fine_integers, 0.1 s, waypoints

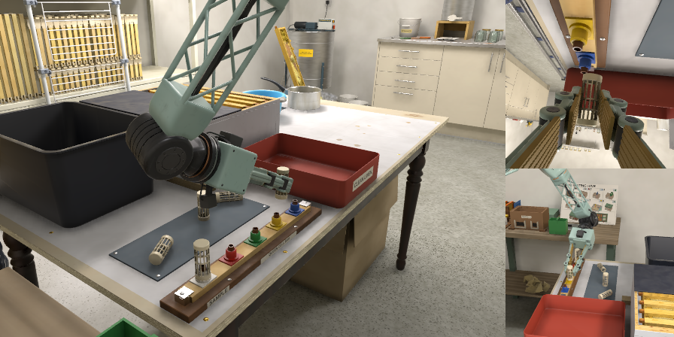R 689 297 878, -9 -88 -47, 99 -11 0, 26. Camera 219 1003 1250, 56 -74 -37, -79 -61 0
68877,29686,87818,16557,14864,-9950,2559

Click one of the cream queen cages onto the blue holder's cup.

67425,27006,86828,16141,14478,-10400,1676
